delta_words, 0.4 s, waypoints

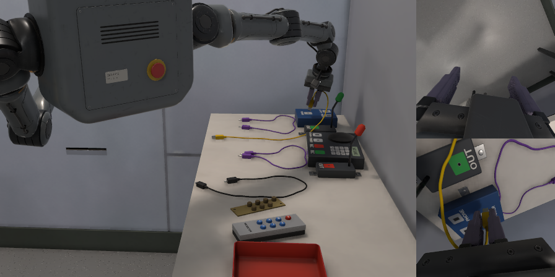R 384 533 1823, -14 93 34, -96 -21 19, 15. L -482 516 1584, 0 100 0, 81 0 59, 94. Base. Camera 1416, 0 35 94, 100 1 0

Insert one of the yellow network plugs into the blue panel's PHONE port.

R right 65 down 8 away 7 tipaway 6 ccw 5 tipright 12 close 7 L right 0 B500500500
